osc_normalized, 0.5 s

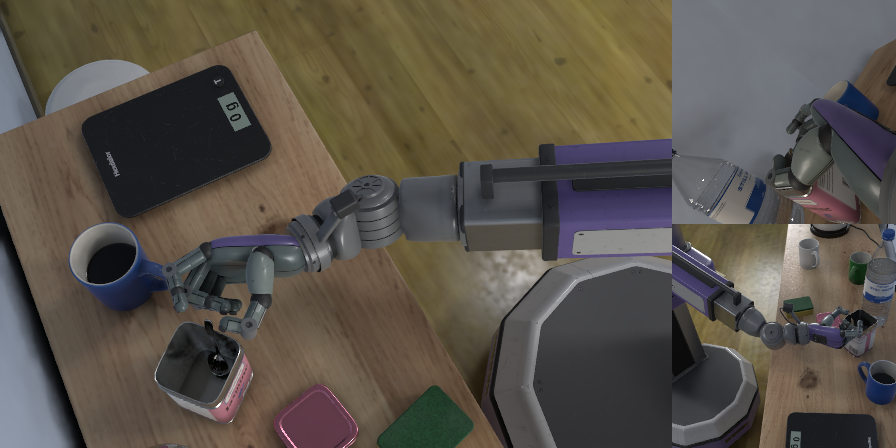R 708 276 150, 14 99 10, 99 -14 0, 18, tips 17 22 106, 17 74 105, 6 37 87, -8 32 79, -18 32 71. Camera 516 449 851, 11 -41 -91, -97 -24 -1

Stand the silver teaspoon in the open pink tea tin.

[-0.027, -0.218, 0.417, 0.000, 0.000, 0.000, 0.50, 0.000, 0.000, 0.000, 0.000, 0.000, 0.000, 0.000, 0.000, 0.000, 0.000, 0.000, 0.000, 0.000, 0.000, 0.000]
